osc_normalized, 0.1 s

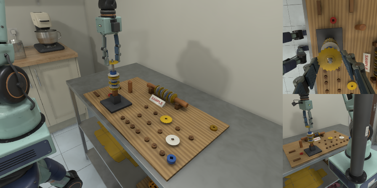R 444 120 268, 0 0 -100, 98 20 0, 55. Base. Camera 92 -548 510, 54 68 -50, 79 -62 1

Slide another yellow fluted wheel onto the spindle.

[0.004, -0.002, -0.066, 0.000, 0.000, 0.000, 0.31, 0.000, 0.000, 0.000]
